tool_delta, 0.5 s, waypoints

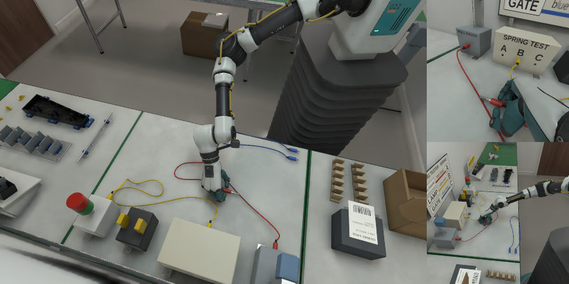R 47 786 310, 44 89 -12, -26 0 -96, 9, tips 18 30 106, 18 64 108, 7 44 74, -10 41 66, -21 39 60. Base. Camera 1587, 0 83 56, 100 0 0

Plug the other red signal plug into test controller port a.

R500500501500500500491t500504500i501491500m500500500r500500500l501500499 B500500500
